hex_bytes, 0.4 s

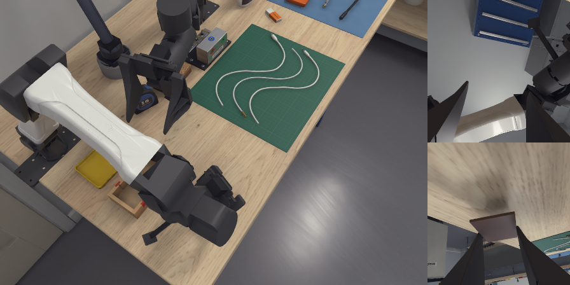R -15 674 234, 47 81 36, -58 -4 82, 44. L -135 517 358, -35 14 -92, 93 1 -36, 75. Camera 717, -2 86 52, 100 2 0

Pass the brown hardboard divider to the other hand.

7DD97F6687D16F5B267297FC8F886A7FE7E8818006
